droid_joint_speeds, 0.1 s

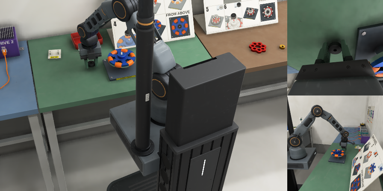R joints -18 35 102 0 43 -150, 499 147 28, -1 0 -100, -20 -98 0, 33. Torso joints 460. Base. Camera -918 626 1207, 65 -35 -68, -46 -89 2

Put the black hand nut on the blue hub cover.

[0.09, -0.51, 0.16, 0.00, 0.35, -0.09, 1.00, -0.001, 0.000, 0.000, 0.00]
